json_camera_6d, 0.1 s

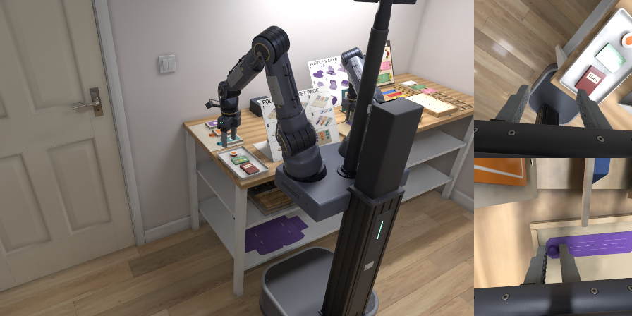R 634 -215 2075, -2 85 53, 56 45 -70, 17. L -32 -71 1502, -2 85 53, 46 -47 75, 65. Base. Camera 945, 2 -84 -53
{"right": {"position": [0.634, -0.215, 2.075], "rotation": [0.827, -0.284, 0.484, 0.561, 0.449, -0.695], "gripper": 0.017}, "left": {"position": [-0.032, -0.071, 1.502], "rotation": [-0.886, -0.262, 0.383, 0.464, -0.465, 0.754], "gripper": 0.065}, "base": [0.000, 0.000, 0.000]}

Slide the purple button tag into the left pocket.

{"right": {"position": [0.633, -0.215, 2.075], "rotation": [0.827, -0.285, 0.484, 0.562, 0.449, -0.695], "gripper": 0.010}, "left": {"position": [-0.032, -0.071, 1.502], "rotation": [-0.886, -0.262, 0.383, 0.464, -0.464, 0.754], "gripper": 0.065}, "base": [0.000, 0.000, 0.000]}
